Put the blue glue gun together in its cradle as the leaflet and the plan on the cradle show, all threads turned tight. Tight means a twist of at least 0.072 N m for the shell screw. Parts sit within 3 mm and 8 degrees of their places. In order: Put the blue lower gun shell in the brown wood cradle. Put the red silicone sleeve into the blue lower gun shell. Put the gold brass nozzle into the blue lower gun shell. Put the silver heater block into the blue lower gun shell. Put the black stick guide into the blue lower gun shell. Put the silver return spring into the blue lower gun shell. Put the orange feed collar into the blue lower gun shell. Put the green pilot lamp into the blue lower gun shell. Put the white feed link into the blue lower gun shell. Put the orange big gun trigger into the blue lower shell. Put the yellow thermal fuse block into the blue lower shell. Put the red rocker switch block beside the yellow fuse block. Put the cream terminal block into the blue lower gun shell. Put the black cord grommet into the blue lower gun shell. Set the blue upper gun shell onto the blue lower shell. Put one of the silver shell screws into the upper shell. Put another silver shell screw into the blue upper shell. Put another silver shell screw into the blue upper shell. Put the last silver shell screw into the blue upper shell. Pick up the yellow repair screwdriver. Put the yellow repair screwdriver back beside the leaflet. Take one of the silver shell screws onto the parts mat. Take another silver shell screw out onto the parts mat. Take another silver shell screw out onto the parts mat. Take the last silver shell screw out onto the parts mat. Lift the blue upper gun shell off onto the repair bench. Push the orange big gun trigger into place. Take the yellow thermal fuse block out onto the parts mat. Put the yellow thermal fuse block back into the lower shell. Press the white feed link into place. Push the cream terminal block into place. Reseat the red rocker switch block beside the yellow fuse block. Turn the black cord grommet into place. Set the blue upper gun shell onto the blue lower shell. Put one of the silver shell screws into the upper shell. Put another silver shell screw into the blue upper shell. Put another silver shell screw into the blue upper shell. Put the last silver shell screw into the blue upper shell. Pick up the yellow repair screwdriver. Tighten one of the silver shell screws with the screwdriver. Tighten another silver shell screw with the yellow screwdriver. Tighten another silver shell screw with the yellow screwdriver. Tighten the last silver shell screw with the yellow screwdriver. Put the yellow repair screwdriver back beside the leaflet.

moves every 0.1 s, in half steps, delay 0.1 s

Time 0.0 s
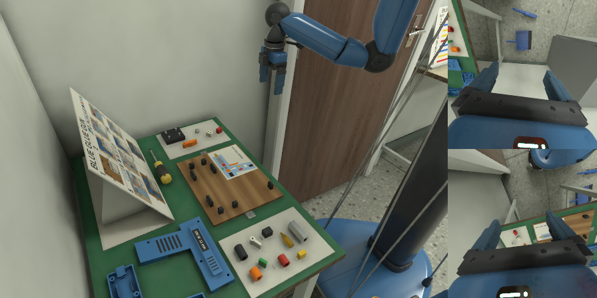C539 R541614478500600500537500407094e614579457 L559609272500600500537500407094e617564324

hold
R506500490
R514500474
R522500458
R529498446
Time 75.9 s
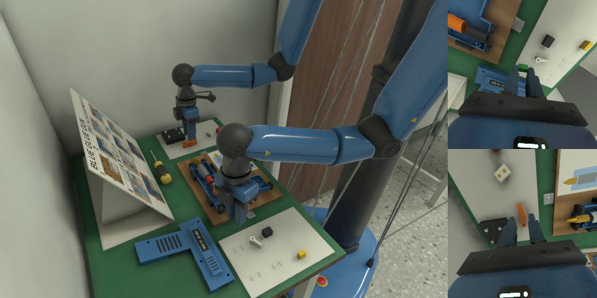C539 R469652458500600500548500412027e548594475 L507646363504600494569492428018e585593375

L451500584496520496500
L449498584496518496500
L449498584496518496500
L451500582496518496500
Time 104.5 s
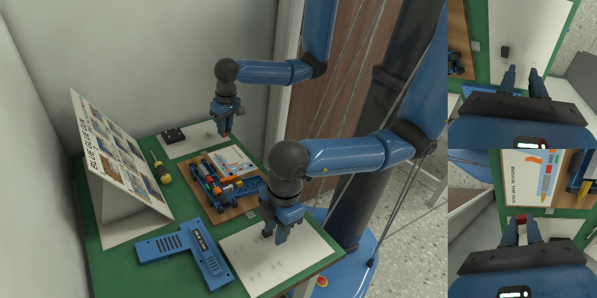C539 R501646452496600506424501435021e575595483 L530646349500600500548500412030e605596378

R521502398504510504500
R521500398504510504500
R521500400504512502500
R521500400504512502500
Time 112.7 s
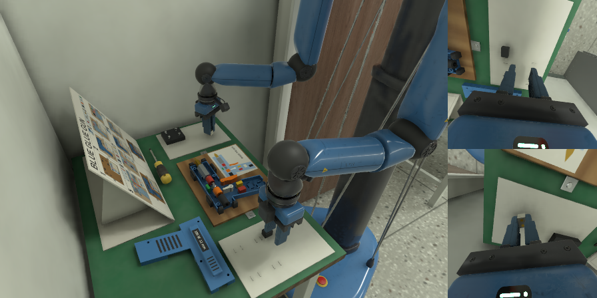C539 R486656473500600500443500418015e566596478 L530646349500600500548500412030e605596378

R526440452498510498500
R537462426496514496500
R545488408494518496500
R549500402494520496500
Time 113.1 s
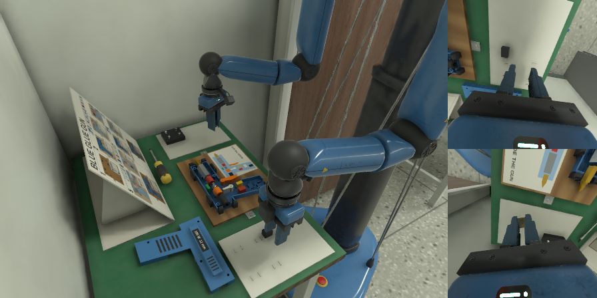C539 R492646461501600498436500423015e568596479 L530646349500600500548500412030e605596378

R549502400494520496500
R549500400494518494500
R549500400494518494500
R547502400494520496500
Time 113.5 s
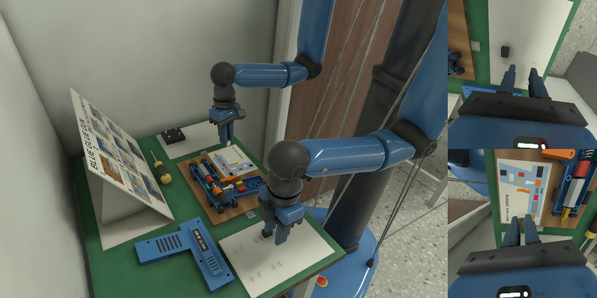C539 R503646439504600495425500433015e571596481 L530646349500600500548500412030e605596378

R547502400494520496500
R549500400494520496500
R547502402494520496500
R541516412494518496500
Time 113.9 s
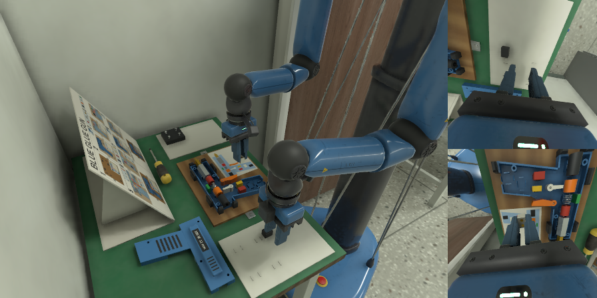C539 R514646417505599491416500446015e567596479 L530646349500600500548500412030e605596378

R533530430494514496500
R520538460
R506540484
R500526498
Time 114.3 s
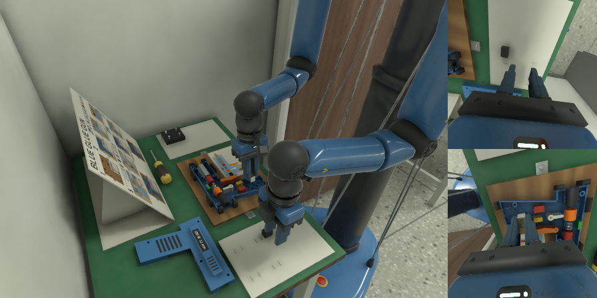C539 R520653404507599488412500452015e564596476 L530646349500600500548500412030e605596378

R500508500500502500500
hold
R500500500
hold
hold
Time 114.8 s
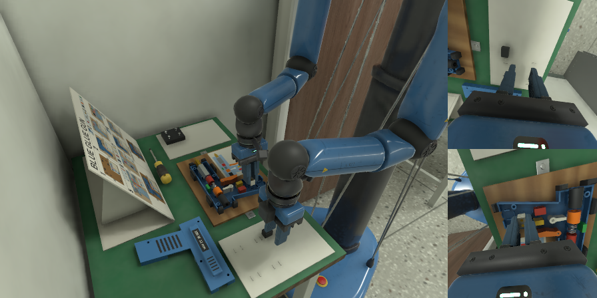C539 R520655404507599488412500453015e564596475 L530646349500600500548500412030e605596378

hold
R500504500
R500508500
R500508500
R500508500
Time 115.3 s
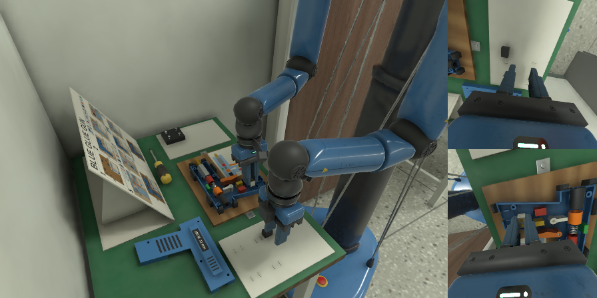C539 R520656404507599488412500453015e564596475 L530646349500600500548500412030e605596378

R498506502
hold
R500500502506500504500
R500502500514500508500
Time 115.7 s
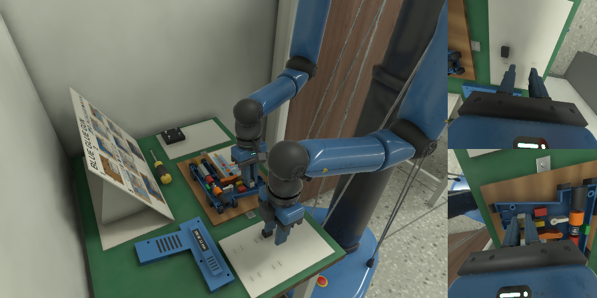C539 R520657404506599488412500453015e564596475 L530646349500600500548500412030e605596378

R500504498516500508500
R500502496514500508500
R502502498510500506500
hold
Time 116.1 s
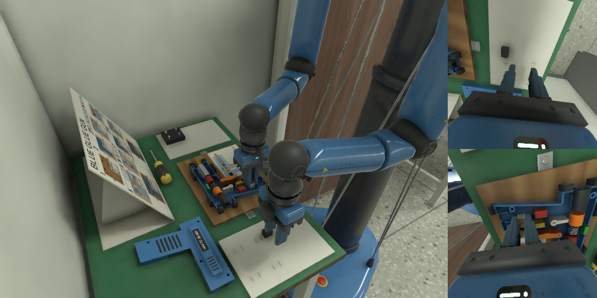C539 R520658404500600500412500453015e563595472 L530646349500600500548500412030e605596378

hold
hold
R500500502500500498510
R500500500500500500506
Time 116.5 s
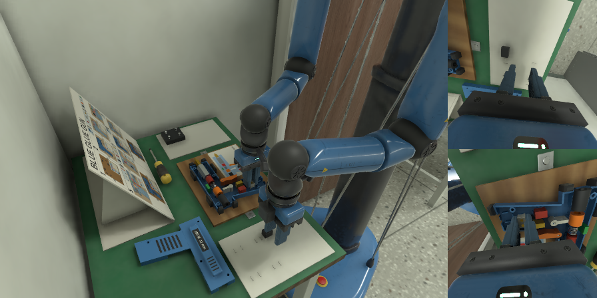C539 R520658404500600500412500453015e562595472 L530646349500600500548500412030e605596378

hold
R500500500
hold
hold
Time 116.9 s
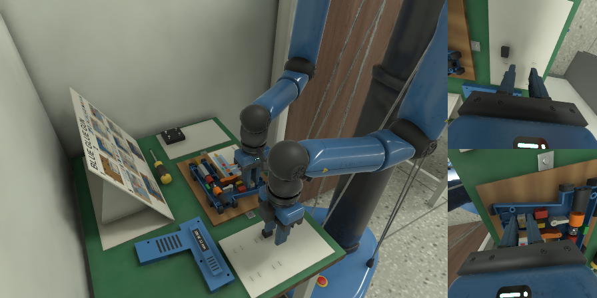C539 R520658404500600500412500453021e562595472 L530646349500600500548500412030e605596378

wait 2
R500476500
R496452504500500500497 L500500502
R476446520 L498506514
R454452538 L494514530
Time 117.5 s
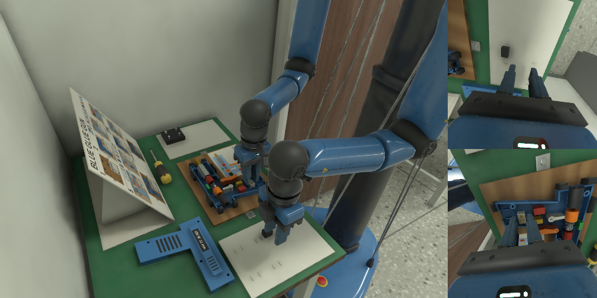C539 R520653404499600500412499453021e563595472 L530646349500600500548500412030e605596378

R435470555 L492518540
R423490565 L492518542
R421500567 L492516538
R419502567 L496514528
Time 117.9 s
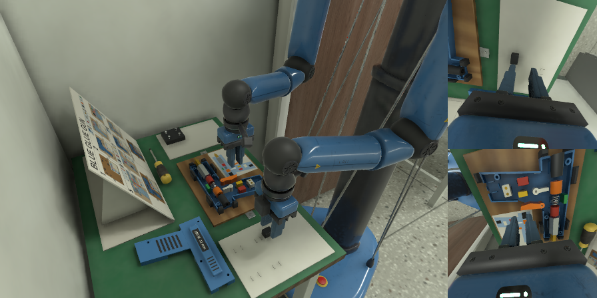C539 R506646416500600500412500453018e561595473 L529650357500600500548500412030e606596378

R419502565 L498508514
R421500565
R419500567 L500498500
R419500567
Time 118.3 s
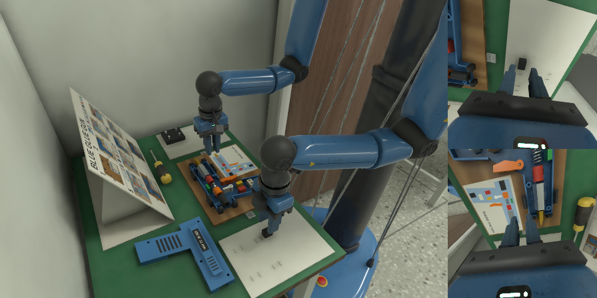C539 R488646430500600500412500453018e556595472 L528652361500600500548500413030e606596378

R419500567
R419500567
R419500567
R419500565
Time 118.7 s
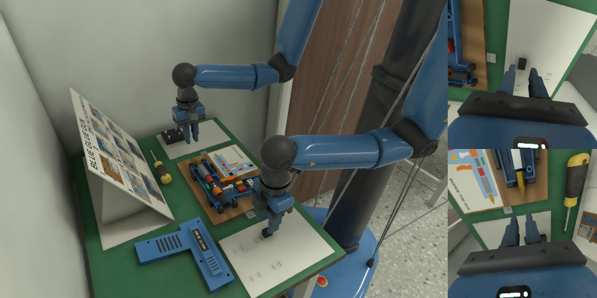C539 R470646445500600500412500453018e545593471 L528651361500600500548500412030e606596378

R421500565500500500500
R425498561
R442498549
R462498532
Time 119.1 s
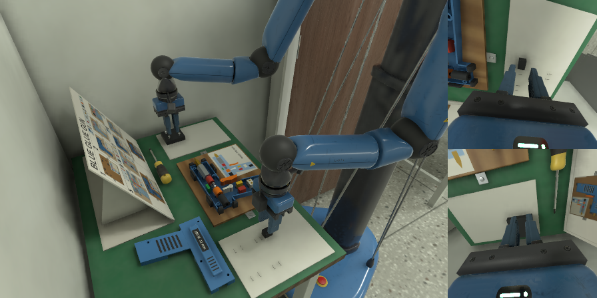C539 R452646459501600499412500453018e531588473 L528651361500600500548500412030e606596378

R482498514
R496498504
hold
hold
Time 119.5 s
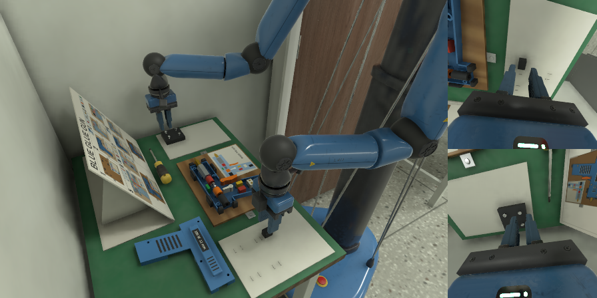C539 R447646464500600500412500453018e526586474 L528651361500600500548500412030e606596378

L500516502
L500532502
L502536502
L500532500
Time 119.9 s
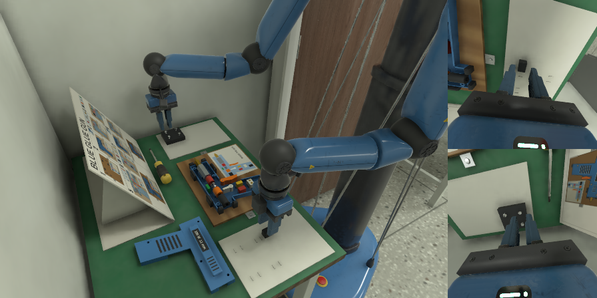C539 R447646464500600500412500453018e527586474 L528655361500600500548500412030e606596378

L500518500
L500504500
R500500500
L502500500500500500480
hold
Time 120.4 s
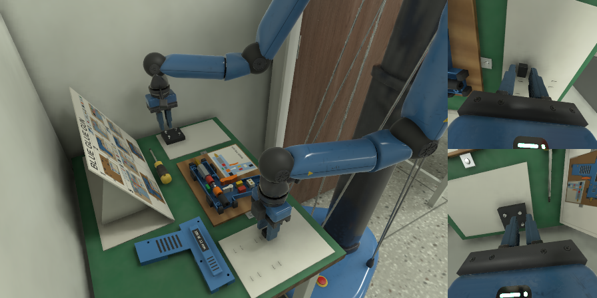C539 R447646464500600500412500453018e527586474 L528659361500600500548500412030e606596378

hold
hold
hold
hold
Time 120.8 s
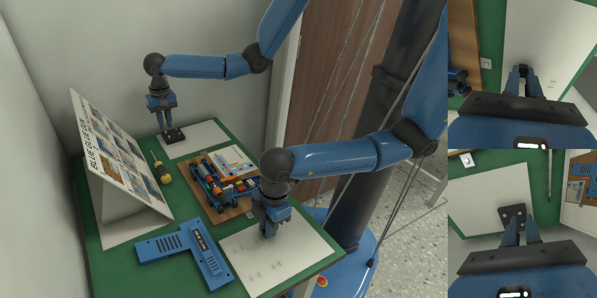C539 R447646464500600500412500453018e527586474 L528660361500600500548500412017e606596378

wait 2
L500472500
L500446504
L500438530504502502500
L501444560508502504500
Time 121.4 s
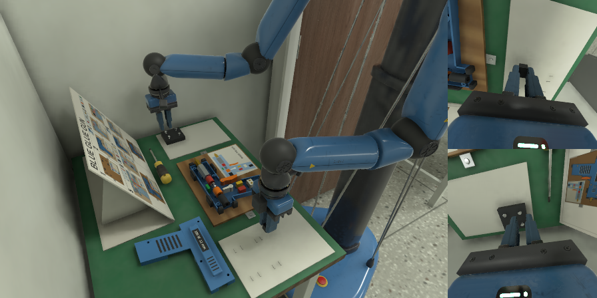C539 R447646464500600500412500453018e527586474 L528652362500600500548501412017e607596378

L501466588510500504500
L501490606512500506500
L501498612514502506500
L499502612514502506500
